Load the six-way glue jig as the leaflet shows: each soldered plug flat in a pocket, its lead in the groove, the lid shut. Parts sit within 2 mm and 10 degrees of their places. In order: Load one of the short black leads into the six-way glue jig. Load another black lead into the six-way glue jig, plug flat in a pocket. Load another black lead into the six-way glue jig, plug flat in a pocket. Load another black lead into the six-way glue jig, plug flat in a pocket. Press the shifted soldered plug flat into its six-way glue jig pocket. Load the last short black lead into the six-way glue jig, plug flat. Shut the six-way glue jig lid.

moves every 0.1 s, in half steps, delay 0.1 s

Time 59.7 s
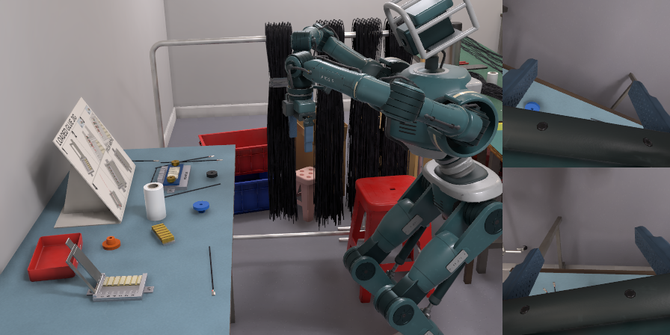C524 R534654724500600500527500404110e555611795 L527652641500600500527500404110e583610591

hold
B502500498
B509501493
B518501486
B527502480
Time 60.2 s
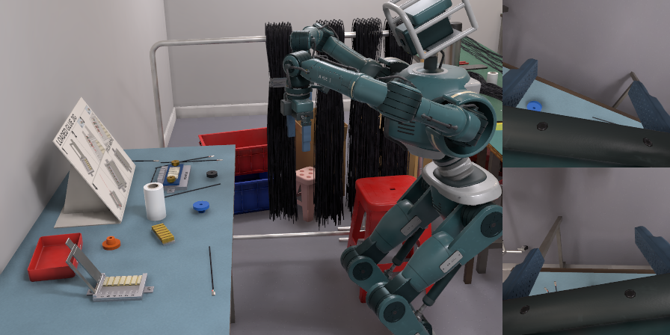C524 R532653725500600500525500403110e554611796 L523652642499600500525500403110e578610591

B535502473
B543503467
B549503461
B556503456
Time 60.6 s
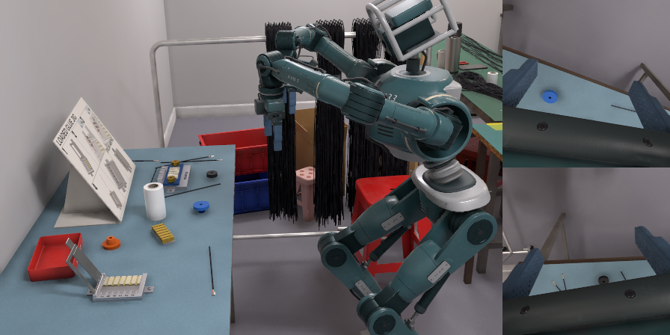C524 R518653729500600500516500401110e547611797 L502652647500600500516500401110e551610591

B561503452
B565503450
B568503447
B570502445
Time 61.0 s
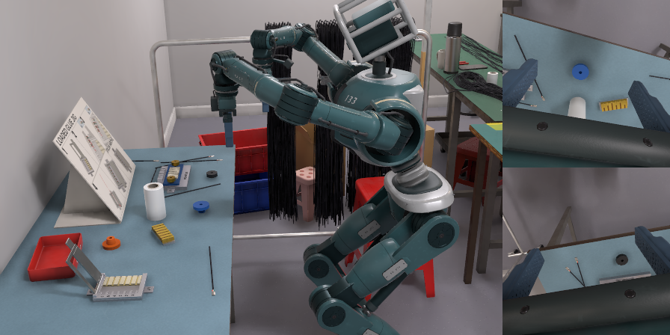C524 R498653738500600500501500400110e537611801 L470652659500600500501500400110e511610597

B571502445
B570503445
B569503446
B566503448
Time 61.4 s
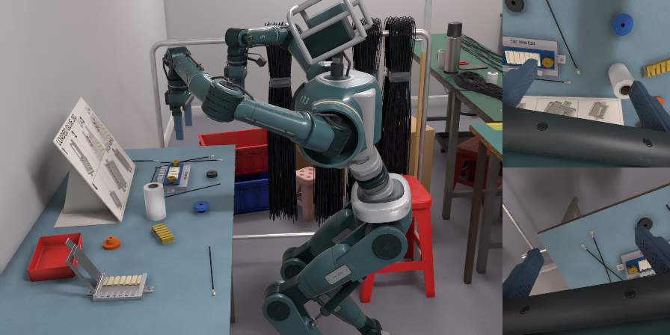C524 R478654751500600500484500401110e527611807 L437652678500600500484500401110e467610610

B563503451
B558503455
B552502460
B545502465
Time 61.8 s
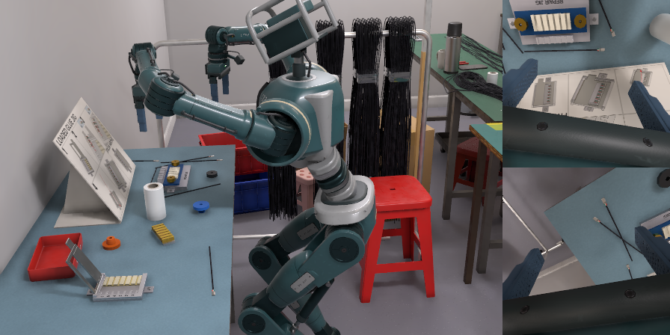C524 R463654764500600500471500404110e519611813 L413652698500600500471500404110e433610626

B537502470
B530502476
B521502483
B513501490
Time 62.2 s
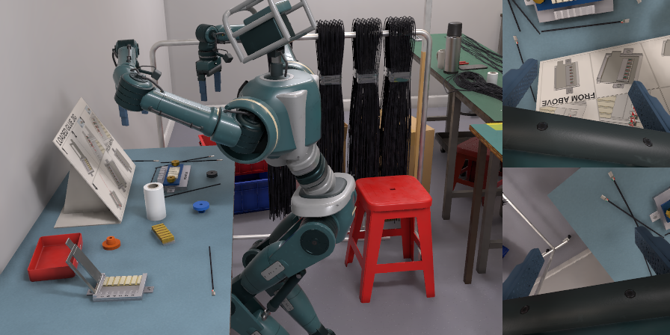C524 R456654773500600500464500407110e516611817 L401652710500600500464500407110e416610637

hold
hold
hold
hold
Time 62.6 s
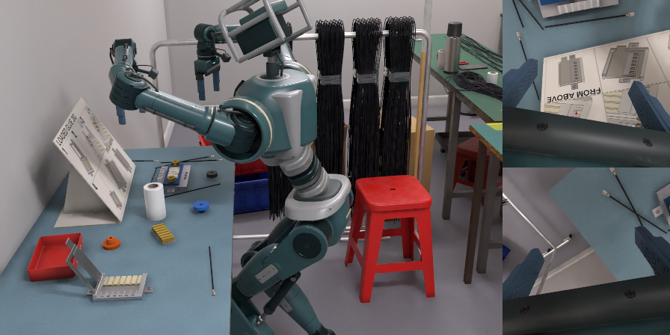C524 R456654773500600500463500407110e516611817 L400652711500600500463500407110e415610638

hold
R495526489500484500460 L500522523500496500460
R491556475500464500460 L502544548500490500460
R485584465500448500460 L502566574500486500460
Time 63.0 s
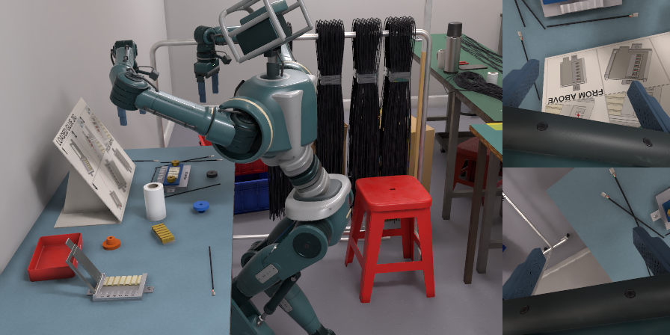C524 R455659771500600500475500403097e513613818 L400657716500600500466500406098e414611642

R483598458500438500460e454522498 L502578586500482500460
R485606453500432500460e445524495 L504584592500482500460
R485608453500432500460e438530492 L502584593500482500460
R486602459498442501460e441536490 L502584593501482502460
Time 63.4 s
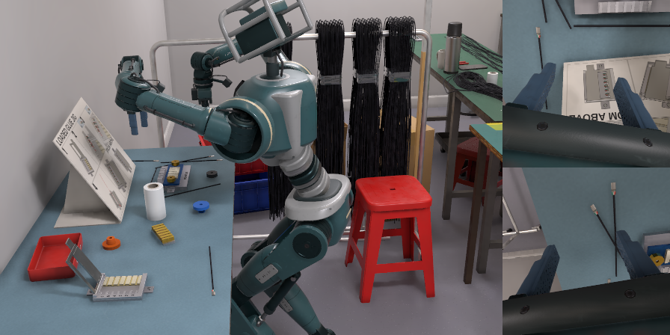C524 R451681761501600501523501403061e501618817 L401674735500600499479499402062e414619661

R488592470498454501460e451536490 L503586591501482502460
R494576483498474501463e468530494 L503584581501484502462
R497558492 L502582567501486502500
R499532498 L501572539
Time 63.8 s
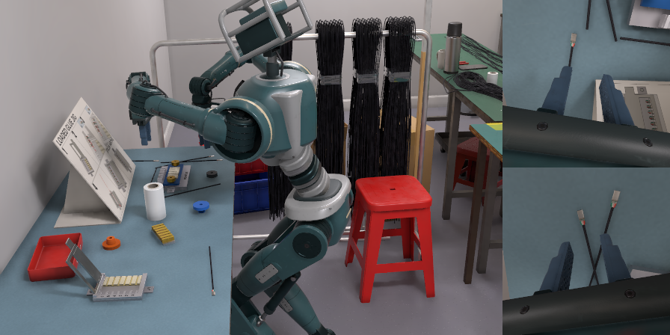C524 R450698757500600500543500410025e493625815 L401692752500600499491499400026e419631679

R500512500500500500500 L500560514
R500500500 L498534501
hold
L498500501500498500500
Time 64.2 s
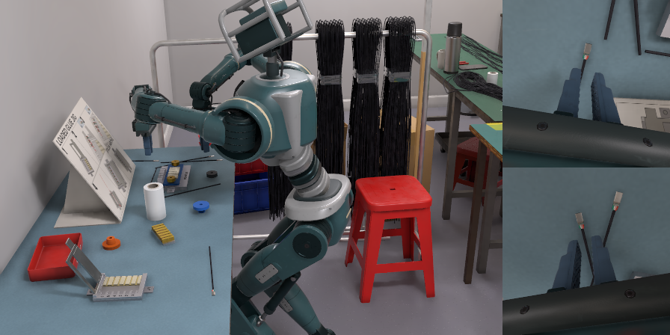C524 R450700757500600500543500410015e493626815 L401700754500600500492500400015e419635681

hold
hold
R497516502500502500500 L499518503500502500500
R494532501500504500500 L499536506e505516508
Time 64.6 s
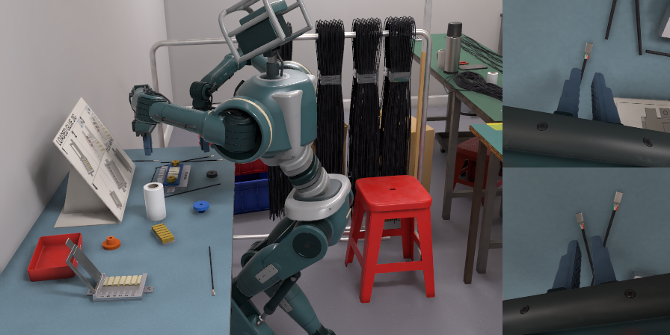C524 R449701757500600500543500410015e493626815 L401701754500600500492500400015e420636682

R494536501 L497540507500502500500e506518510
R498526501501502502500 L498528504e503516505
R498516501 L500516500500502500500e501508502
L500508500
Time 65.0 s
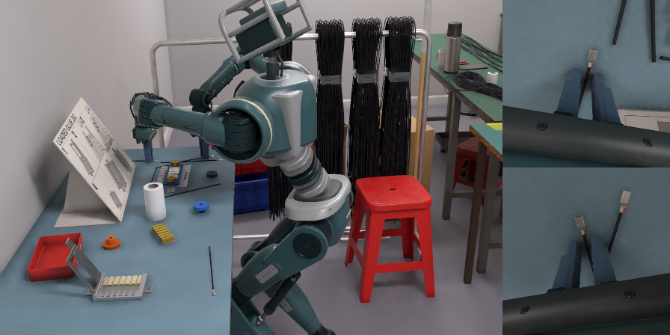C524 R449707757500600500541500409015e491629815 L401707755500600500491500400015e421640684

hold
hold
R500500500499500498485 L500504500500500500485
hold
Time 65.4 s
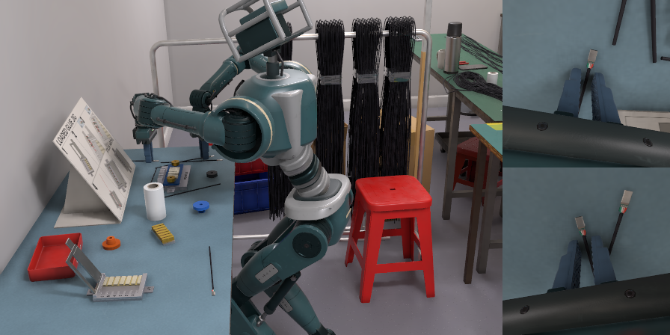C524 R449707757500600500541500409009e491629815 L401707755500600500491500400014e421639684

R500500500500500500500
hold
hold
hold
R500472500 L499476498
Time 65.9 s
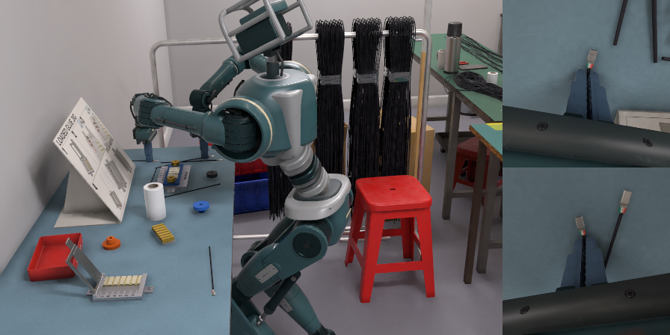C524 R449707757500600500541500409003e491629815 L401707755500600500491500400002e421639684

R500442500 L500446500
R500422500 L500420500
R501416502 L500414500
R498412501 L500412500502502499500
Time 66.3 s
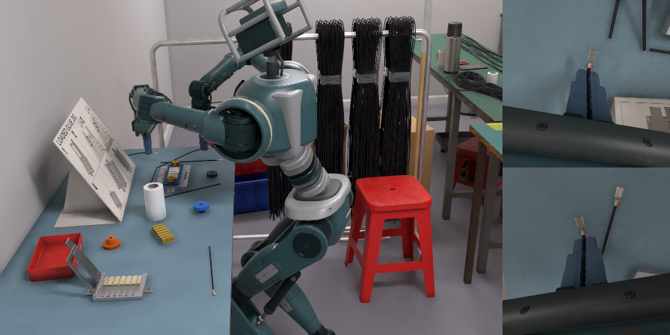C524 R449694757500600500541500409003e495623815 L401695755500600500491500400002e421632683

R500412500500504500500e517458494 L502412496502508499500e507452496
R505414497500520500500e518454491 L505416482500530500500e501450483
R513418494500540500500 L509422469500554500500e490456466
R518436491500558500500 L511438460499568498500e485466457
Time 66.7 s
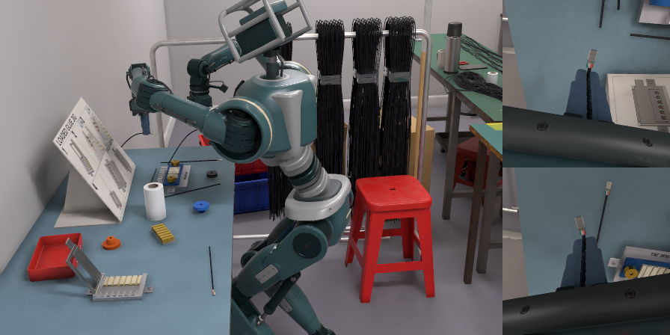C524 R450675757500600500532500405003e499614814 L401677753500600500475500403002e420622678

R521454489500570500500 L511452458499574498500e485474457
R523468488499576498500 L512460459500574500500e485480457
R524472490499576498500 L512462459500574500500e487482456
R524474490502576499500 L511462458500576500500
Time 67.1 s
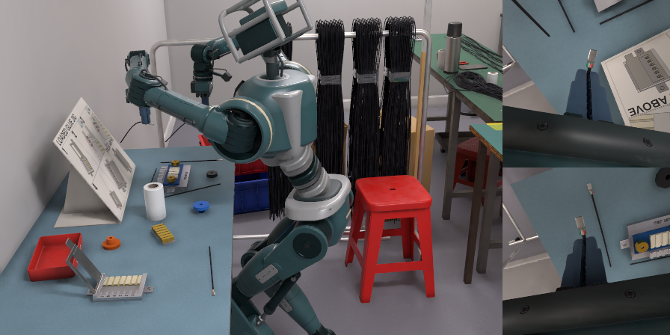C524 R454666755500600500481500402003e503608812 L404666744500600500429500430002e417617668

R524474490502578499500 L511462458500576500500
R523474488500578500500e521470489 L511460458500574500500
R523472488498576501500e524470490 L512460459499574498500
R525472487500576500500e524470490 L512460459499576498500
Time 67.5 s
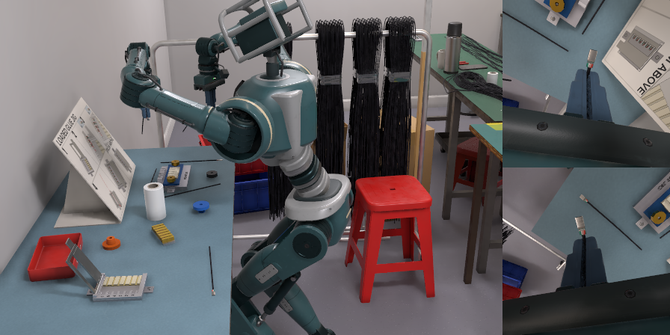C524 R459660752500600500431500428003e507601810 L406658735500600501402500478002e415615660

R524474490500576500500e525472487 L512462459500576500500
R524474490500576500500e526472486 L511462458500574500500
R523474488500576500500e526472486 L512460459500574500500
R523474488500576500500e527472483 L511466465500566500500e506476468
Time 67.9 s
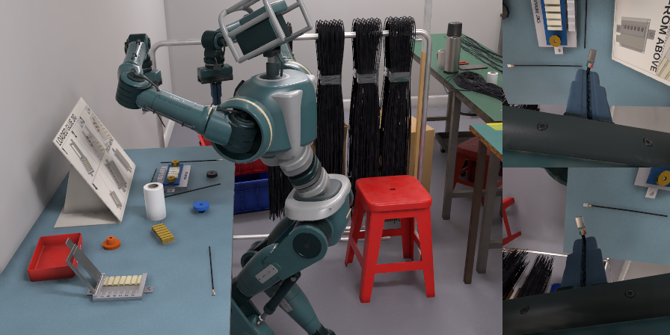C524 R465654750500600500403500476003e513595808 L409650726500600500406500533002e414613652

R523472488499576498500e530472484 L508472471500554500500e509472473
R524472490499576498500e522484491 L504484483500530500500
R521474489500576500500e510496501 L501496494
R520478490500568500500e505502504
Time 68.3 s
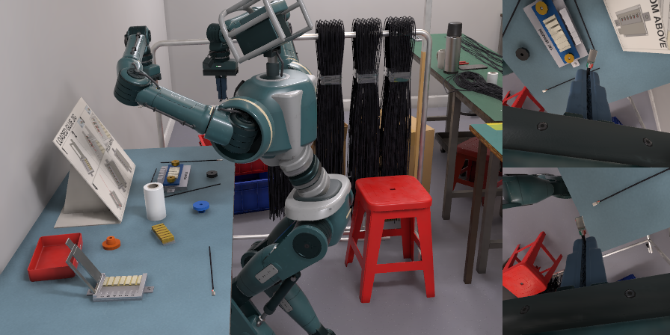C524 R470648747500600500405500532003e518592806 L410645721500600500421500561002e415610648

R518480491500556500500e504502502 L500500500498500501500
R511488495500534500500
L500500500500500500500
hold
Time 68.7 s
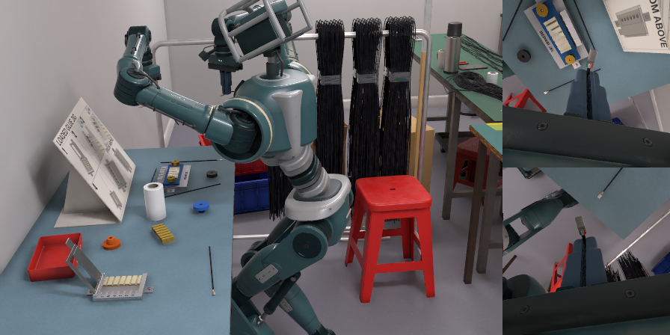C524 R473645746500600500421500562003e519592806 L410645721500600500421500561002e415610648

hold
hold
hold
hold
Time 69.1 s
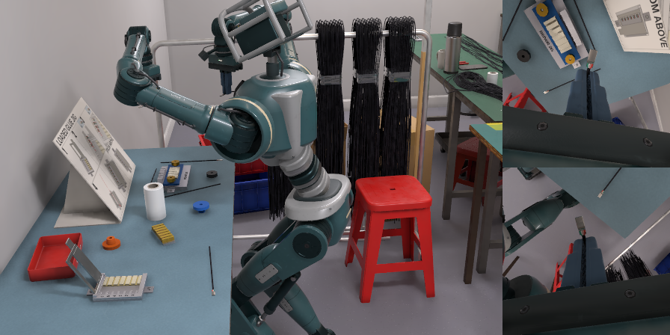C524 R473645746500600500421500561003e518592806 L410645721500600500421500561002e415610648

hold
hold
hold
hold
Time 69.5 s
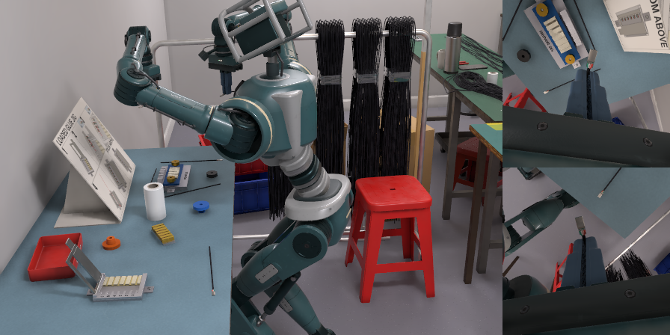C524 R473645746500600500421500561003e518592806 L410645721500600500421500561002e415610648

hold
hold
hold
hold
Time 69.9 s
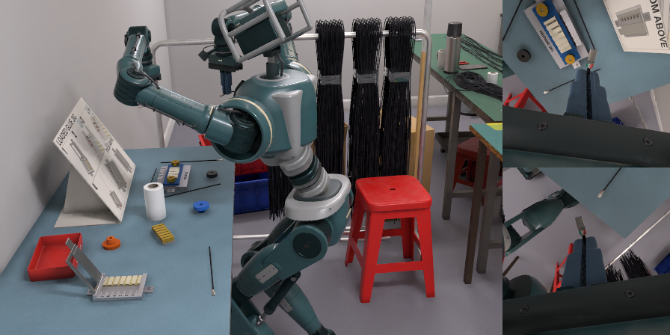C524 R473645746500600500421500561003e518592806 L410645721500600500421500561002e415610648

B499501501
hold
B500502502
B500502503
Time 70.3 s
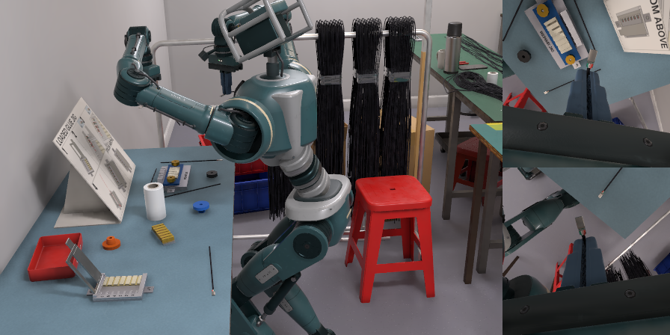C524 R473645745500600500421500561003e518592805 L411645720500600500421500561002e415610647

B500503503
B499503503
B499504503
B499504504
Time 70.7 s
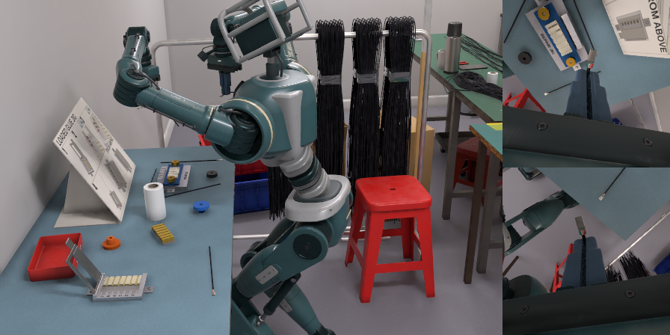C524 R472645744500600500420500560003e517592804 L410645718500600500420500560002e415610645

B500504505
B499504505
B499504505
B499505505
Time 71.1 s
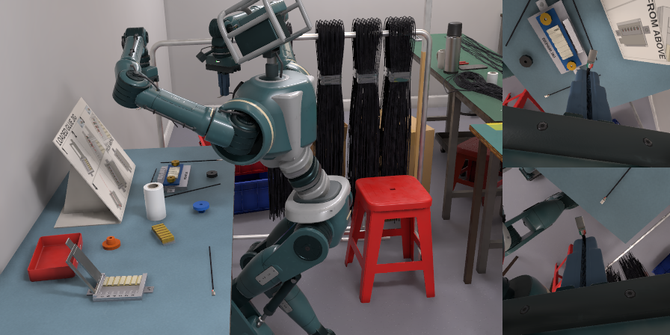C524 R471645741500600500420500559003e515592802 L409645715500600500420500559002e416610642

B499505505
B499505505
B499505505
B499506506
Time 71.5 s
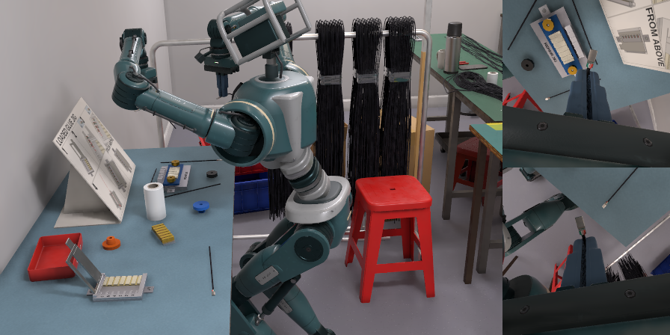C524 R470645738500600500419500558003e513592800 L408645711500600500419500558002e416610638

B499506506
B499505506
B499505505
B500505505
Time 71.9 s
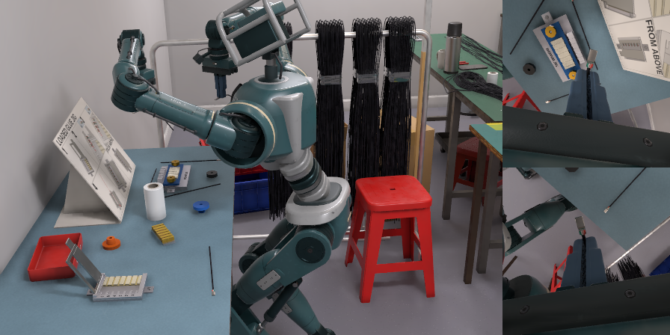C524 R468645735500600500418500557003e510592797 L408645706500600500418500557002e416610634

B500505505
B499505505
B499505505
B499505505
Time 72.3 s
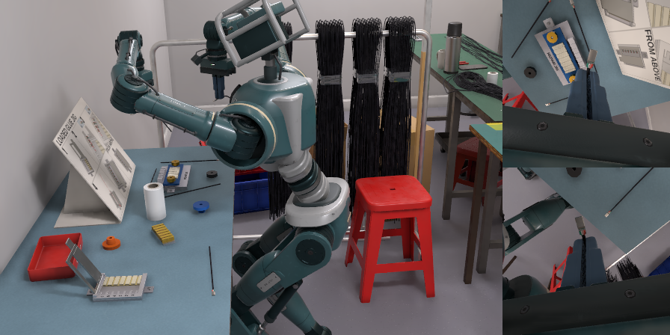C524 R467645732500600500417500555003e508592795 L407645703500600500417500555002e417610630

B499504505
B499504504
B500503503
B500503503
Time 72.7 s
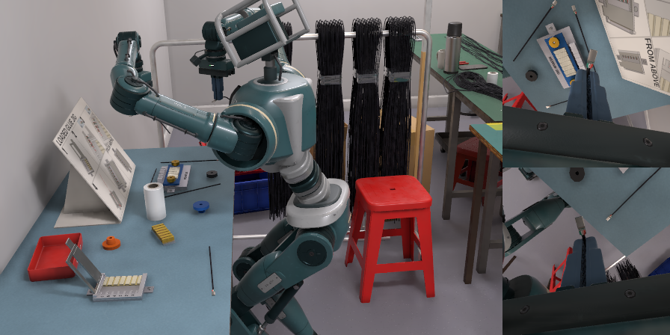C524 R466645730500600500416500554003e506592793 L406645699500600500416500554002e417610627

B499503503
B499502503
B500502502
hold
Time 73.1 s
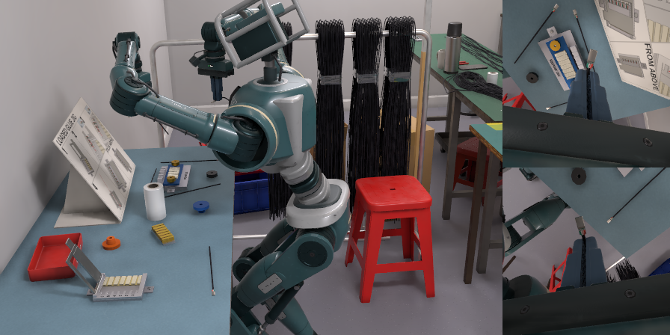C524 R466645728500600500416500554003e505592792 L406645697500600500416500554002e417610626

hold
B500500501
B499501501
B499502502
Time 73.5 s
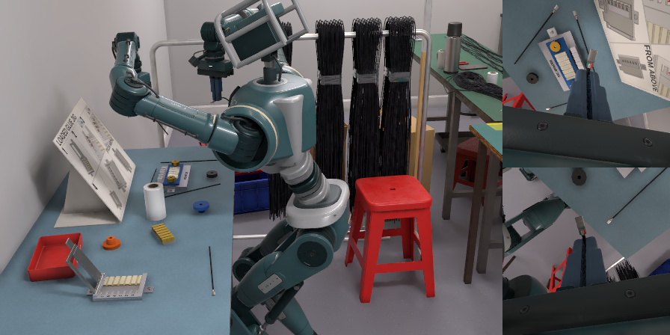C524 R466645728500600500415500553003e505592792 L406645697500600500415500553002e417610625

B499504503
B500505505
B499506507
B499508508
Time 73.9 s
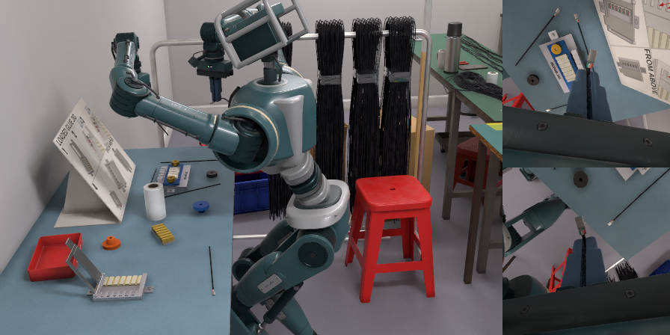C524 R465645726500600500415500553003e503592790 L405645694500600500415500553002e418610622

B498509509
B498510510
B498510511
B498510511
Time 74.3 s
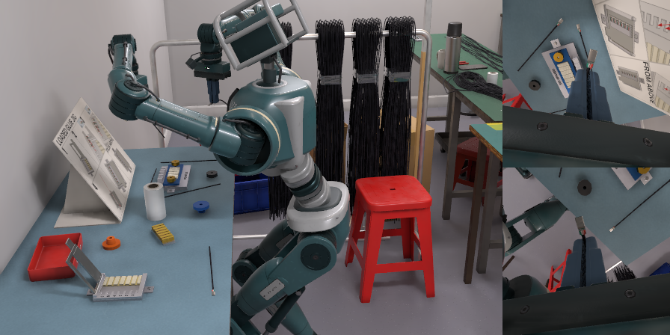C524 R463645720500600500413500550003e500592785 L405645687500600500413500550002e419610615

B498510511
B499510510
B499509509
B499508508
